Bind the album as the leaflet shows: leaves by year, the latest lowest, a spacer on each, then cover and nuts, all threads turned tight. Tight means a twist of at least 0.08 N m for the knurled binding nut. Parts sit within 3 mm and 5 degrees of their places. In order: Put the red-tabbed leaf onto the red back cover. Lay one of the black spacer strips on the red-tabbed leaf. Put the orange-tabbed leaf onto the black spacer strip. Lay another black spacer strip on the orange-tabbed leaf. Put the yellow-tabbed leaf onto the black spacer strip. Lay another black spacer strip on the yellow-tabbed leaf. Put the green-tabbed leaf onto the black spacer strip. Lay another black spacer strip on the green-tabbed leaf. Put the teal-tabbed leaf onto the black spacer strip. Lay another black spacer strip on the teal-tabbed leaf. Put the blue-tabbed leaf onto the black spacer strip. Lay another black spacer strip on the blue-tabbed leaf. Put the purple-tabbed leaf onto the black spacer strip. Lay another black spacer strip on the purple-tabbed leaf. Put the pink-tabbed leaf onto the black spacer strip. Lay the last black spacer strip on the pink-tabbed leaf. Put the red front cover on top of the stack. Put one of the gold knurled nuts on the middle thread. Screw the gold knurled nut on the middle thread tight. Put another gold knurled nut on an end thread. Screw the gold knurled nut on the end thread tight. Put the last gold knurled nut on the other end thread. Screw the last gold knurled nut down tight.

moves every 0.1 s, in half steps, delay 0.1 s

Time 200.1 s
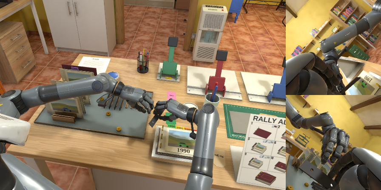C541 R525675420441574533435433535020t516529624i525566625m506566625r486542556e542669317 L508665420555584499421552531012t517467623i525439624m506439624r487460567e380647405

R506514485491484469500 L512484533500494538500
R506514485491486469500 L515484532502494539500
R503516486491486469500 L515486532502494539500
R503518486490484468500 L516486531501494537500
R505518487489484469500 L516488531502494535500
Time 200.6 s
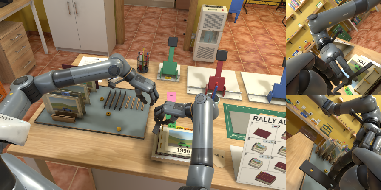C541 R526680416462590519414458529020t516529624i525566625m506566625r486542556e544662319 L510661429522598500406521527012t517468623i525439624m506439624r487460567e397633407

R505520487490486470500e505476507 L512490524501496528500
R503524486493486470500 L508494515502496519500
R503528486492486471500 L504496506502498510500
R500530487490488475500
R499524493495492484500
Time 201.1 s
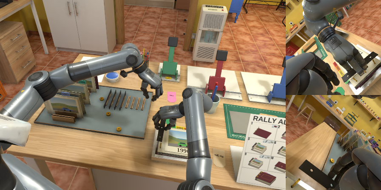C541 R529687411487599507403486519020t516529624i525566625m506566625r486542556e545657322 L513660434500600500403500524012t517467623i525439624m506439624r487460567e413626404

R500518496497496492500
R501510498
hold
hold
hold
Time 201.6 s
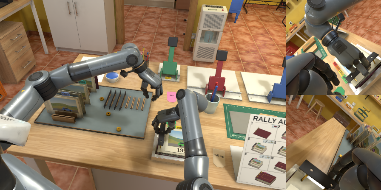C541 R529691410495600504401494515020t516529624i525566625m506566625r486542556e544657322 L513660434500600500403500524012t517468623i525439624m506439624r487460567e413626404

R500504500
R502508501497500501500
R503510499i500495498m500496499
R500508500
R500510500
R500508500
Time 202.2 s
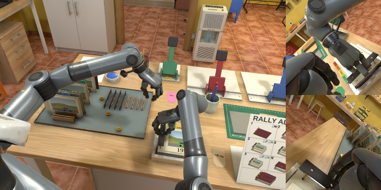C541 R529693410494600502401494515020t516529624i525565624m506566625r486542556e544658323 L513660434500600500403500524012t517468623i525439624m506439624r487460567e413626404

R500508500
R500508500
hold
hold
hold
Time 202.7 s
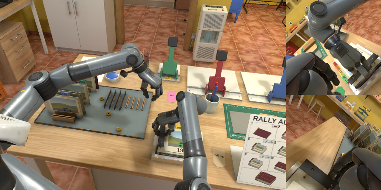C541 R529695410494600502401494515020t516529624i525565624m506566625r486542556e543659323 L513660434500600500403500524012t517467623i525439624m506439624r487460567e413626404

R500496500
R500492500
R500484500
R498480499
R498484499
R500490500
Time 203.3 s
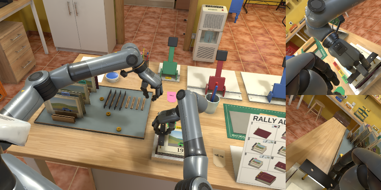C541 R529692410494600502401494515020t516529624i525565624m506566625r486542556e544658323 L513660434500600500403500524012t517468623i525439624m506439624r487460567e413626404

hold
R500498500499500502500
hold
hold
R499506497504500497500
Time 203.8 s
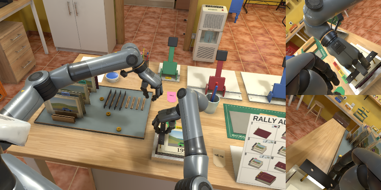C541 R529691410494600502401493515020t516529624i525565624m506566625r486542556e544657323 L513660434500600500403500524012t517467623i525439624m506439624r487460567e413626404

R499510497508500497500
R499512497507500499500
R501510498504502500500
R500510500
R500508500
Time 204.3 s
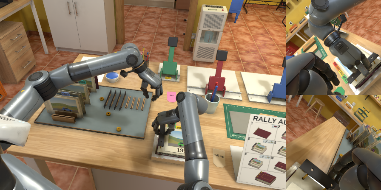C541 R529693410495600507401494516020t516529624i525565624m506566625r486542556e545659321 L513660434500600500403500524012t517467623i525439624m506439624r487460567e413626404

R498508499
R500508500
R500506500
hold
hold
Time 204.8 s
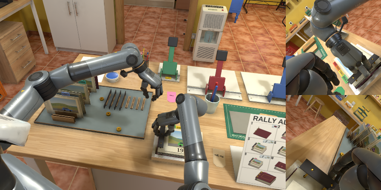C541 R529695410495600507401494516020t516529624i525565624m506566625r486542556e545660320 L513660434500600500403500524012t517468623i525439624m506439624r487460567e413626404

hold
R501508498 L487498504497496496500
R501520498 L469498509496492491500
R498524499 L437496517492486485500e410510514
R497522501t501507498i500496499m500496499 L411494524488478480500e382512511
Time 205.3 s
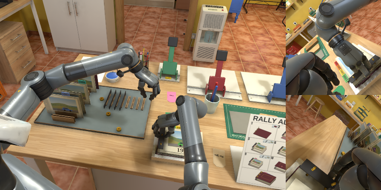C541 R529698410495600507401494516019t516530624i525565624m506566625r486542556e544661320 L508659435504600498402505520012t517467623i525439624m506439624r487460567e408627406

R498520499t500502500i500499500m500499500 L396492527484474478500e369514500
Rt499495501i500503501m500503501 L390494527486472479500e370512490
R500498500t499493501i500505501m500505501r500500501 L391492525488472480500e374504474
Rt500488500i501510500m500508500r500499505e502502501 L390494522489470483500
R501492498i501508500m500507499 L389494524489470486500
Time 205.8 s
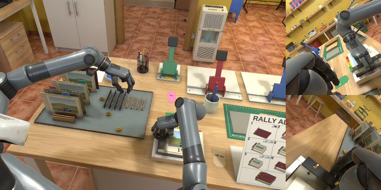C541 R529701410495600507401494516020t516530623i525567624m506567625r486542557e544662320 L480657442524597491403524493012t517468623i525439624m506439624r487460567e373629404

R503484499500502500500t501489500i500504500r500499505 L392492523493470487500
R508474497496510503500m500502500r500499505 L391498520494468490500
R514462494494520508500t500498500r500499505 L391494520496468491500
R516462490490526511500t500501500 L390496518496468494500
R519472489490530511500 L390496518497466496500
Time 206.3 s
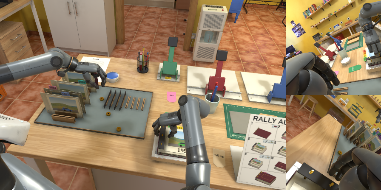C541 R531694409492600504404491526037t517519623i526572624m506573624r487540565e546661319 L451655448536593496413533464012t517467623i525439624m506439624r487460567e346623388

R521480490490532511500i500501500r500500501 L390496518498466499500
R521482490489534512500 L392498518497464501500
R519484489489532512500 L398500519496464503500
R519488489489532512500 L401500521498464504500
R519490489489532512500 L411502524497462505500
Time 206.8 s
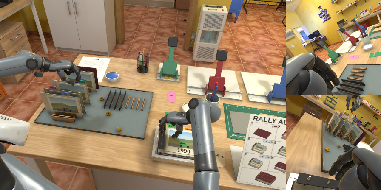C541 R536688406481598498418485555036t517520623i526573624m506573625r487540567e549661312 L422655453536593507430532436012t517468623i525439624m506439624r487460567e334609367

R521492490489532512500 L421504527496462507500
R521492490489532512500 L435506530495462509500
R519494489490532511500 L450506533495462511500
R521494490490532511500e514498464 L467510537494464512500
R520496488489532512500 L486512540492466516500
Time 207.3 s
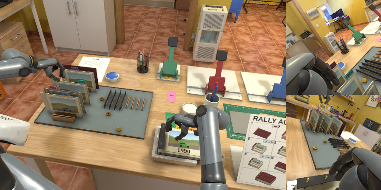C541 R541686403469595496440484578036t517520623i526573624m506573625r487540567e552663304 L404656461525596514454524414012t517468623i525439624m506439624r487460567e335601359

R522494489489532512500 L502518544491466518500
R519496489489532512500 L514520548491466518500
R519496489489532512500 L518524548492468516500
R519496489489532512500 L520528544492470516500
R520496488490532511500 L518530530494478512500
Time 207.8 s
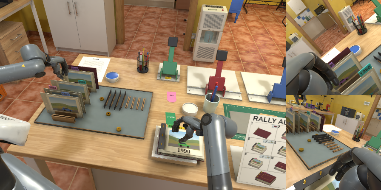C541 R546684400457590498469487594036t517520623i526573624m506573625r487540567e555663295 L404662473507599509479510403012t517468623i525439624m506439624r487460567e336617374

R520498488490530511500 L514528516498488508500
R521498486489532512500 L506518505
R518496487491532513500
R518496487490532511500 L501500498500500500500
R517500489490530511500
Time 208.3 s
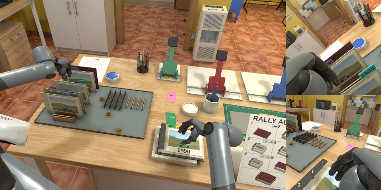C541 R551684397447585504499494600036t517520623i526573624m506573625r487540567e557662286 L406667476502600507487507401012t517468623i525439624m506439624r487460567e339629383

R514500491493522510500 L502500501
R510500494495516506500
hold
hold
hold
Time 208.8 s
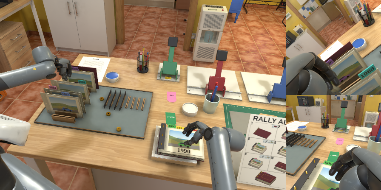C541 R553683396444582509515500599036t517520623i526573624m506573625r487540567e557661281 L406667476502600507487507401012t517468623i525439624m506439624r487460567e340629383

L500510500
L500524500
L501538503500502500500
L501546503
L499542502
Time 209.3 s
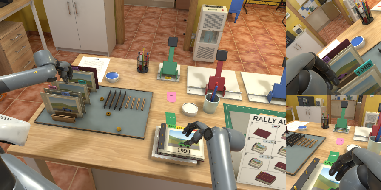C541 R553683396444582509515500599036t517520623i526573624m506573625r487540567e557662281 L406673477502600507487507401012t517468623i525439624m506439624r487460567e340631383

L500530500
L500514500
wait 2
L500500500t500498500i500502500m500502500
Lt500496500i500504500m500504500
Lt500496500i500505500m500504500
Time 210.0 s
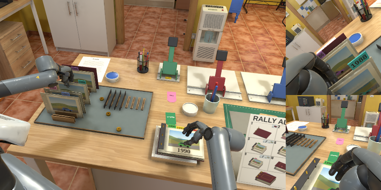C541 R553683396444582509515500599036t517520623i526573624m506573625r487540567e557662281 L406678477502600507487507401012t517467623i525439625m506439624r487460567e339633383

Lt500496500i500505500m500505500
Lt500496500i500501500m500499500
Lt500496500i500499500m500499500
Lt501500500i500502500m500501500
Lt501490496i499509497m500508497r500500499
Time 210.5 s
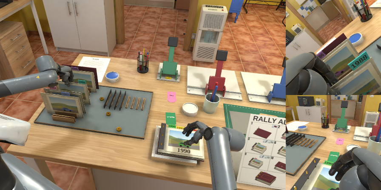C541 R553683396444582509515500599036t517520623i526573624m506573625r487540567e557662281 L406678477502600507487507401004t517462624i524442625m506442625r487460567e340633383

Lt503478490i499516494m500514494r500500497
Lt504470484i498519491m500516491
Lt504471485r500500497
Lm500515492r500500497
R500498500t500502500i500498500m500497500 Lr500500497
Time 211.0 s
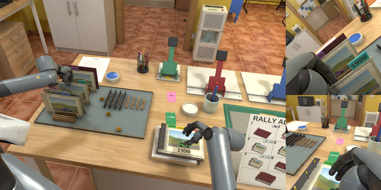C541 R553683396444582509515500599036t517520623i526573624m506573625r487540567e557662281 L406678477502600507487507401000t516460622i524445625m506444624r487460563e340633383

R503492499502500505500t500508500i499493500m500492500 L501492498r500500497
R504486500503502511500t500511500i499489500m500489500 L501484498
R509476500506502519500t500502500i500499500m500499500 L504466500r500499497
R513466500509502527500t501512497i500495499m500494498r500500498 L508448497
R516464499511502531500t500501500i500497500m500497500r500501500 L513430497
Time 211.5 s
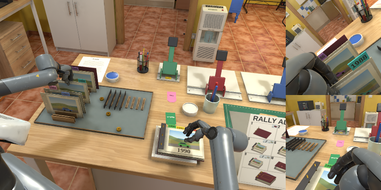C541 R554680396437577511516499599020t517529623i525565624m506565625r487540567e557662282 L406675477502600507487507401000t516460622i524445625m506444624r487460559e340632383

R516466499512502533500t500501501i500497501r500500501 L522418496500502500500r500499499e512482511
R516468499511502535500t499499502i500498501r500500501 L539418489500504496500
R517468498509502534500t501510498i500495499m500495498r500500499 L560430479503506490500
R515472497510502532500t500501500i500499500m500499500r500499500 L579460469506508485500
R516474495510502532500m500501500r500499500 L589490463506512480500
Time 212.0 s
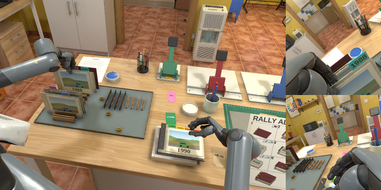C541 R558670396417553519519494598011t517534623i525561625m506561624r487541567e555666284 L415656474506600508484509402000t516460622i524445625m506444624r487458557e343630387

R516476495512500533500r500500501e494512508 L593508458505514478500
R517478493512500533500 L594516454506512476500
R520480492511498535500 L590516452507512474500
R522482491509498534500 L589512449505512473500
R522482491510498532500 L589506445506512471500e510532507
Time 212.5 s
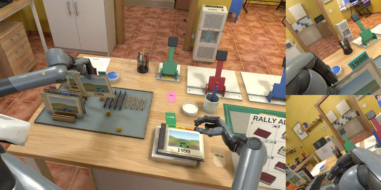C541 R562663395405522524522490597013t517532624i525562625m506562624r487540567e553670286 L441657463527596512476518405000t516460622i524445625m506444624r487458557e346636389

R525484490512498533500 L588504442506510471500e515534510
R531484489512496533500 L586502438504510471500
R531486489513496531500 L585502436504510471500
R528486490513496531500 L582498436505508469500
R521486490511496531500 L581496434505508469500
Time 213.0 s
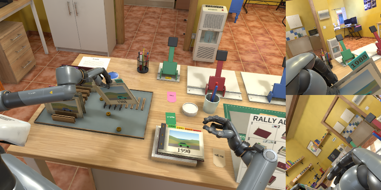C541 R569657392403490522523486596013t517532624i525562625m506562624r487540567e551673292 L465658447551585512473529408000t516460622i524445625m506444624r487458557e350647392

R507486495507496522500 L580492431504506471500
R495488497505498512500 L581490429500504473500e556564509
L578486428499504475500e563554508
R498498499501500503500 L576482427498502479500e570550509
R500500500 L571476427495500484500e579540512
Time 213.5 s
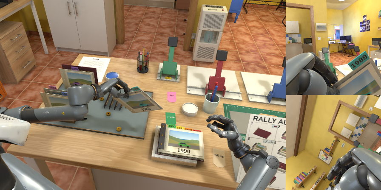C541 R571654390405473518523483596013t517532624i525562625m506562624r487540567e549675294 L488655429572569511478537410000t516460622i524445625m506444624r487458557e364665394

L571468424491498486500e588526513
L564464423488494492500e597508516
L563460422487492495500e606496516
L565466430486492497500e612488510
L567474440487494500500e605484502
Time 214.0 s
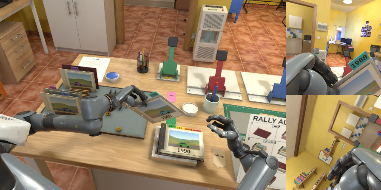C541 R571654390406472518523483596013t517532624i525562625m506562624r487540567e549675294 L507647409579561508486531406000t516460622i524445625m506444624r487458557e390670398

L556488457e578486497
L537498476
L515502492
L503500499498500499500
hold
